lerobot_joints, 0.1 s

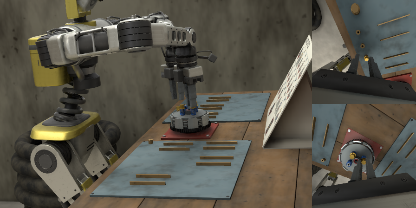R joints 97 19 -100 102 -86 79 -138, 397 -15 98, 2 2 -100, 65 -76 -1, 12. L joints 93 74 -106 141 -100 81 -52, 279 249 62, 0 0 -100, 87 -49 0, 28. Torso joints 391. Base. Camera 801 -1585 471, -31 93 -22, 95 29 -10
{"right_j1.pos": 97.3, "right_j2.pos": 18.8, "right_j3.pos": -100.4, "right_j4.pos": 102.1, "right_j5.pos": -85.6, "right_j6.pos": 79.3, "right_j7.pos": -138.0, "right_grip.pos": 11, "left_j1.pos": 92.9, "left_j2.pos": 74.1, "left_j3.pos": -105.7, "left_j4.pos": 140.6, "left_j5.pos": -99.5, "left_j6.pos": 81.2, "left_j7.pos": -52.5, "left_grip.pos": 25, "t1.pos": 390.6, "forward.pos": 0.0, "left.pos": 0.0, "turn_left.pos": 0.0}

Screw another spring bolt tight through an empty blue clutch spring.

{"right_j1.pos": 97.4, "right_j2.pos": 19.0, "right_j3.pos": -100.4, "right_j4.pos": 102.3, "right_j5.pos": -85.7, "right_j6.pos": 79.3, "right_j7.pos": -136.1, "right_grip.pos": 8, "left_j1.pos": 93.0, "left_j2.pos": 74.1, "left_j3.pos": -105.7, "left_j4.pos": 140.6, "left_j5.pos": -99.5, "left_j6.pos": 81.2, "left_j7.pos": -52.4, "left_grip.pos": 25, "t1.pos": 390.6, "forward.pos": 0.0, "left.pos": 0.0, "turn_left.pos": 0.0}
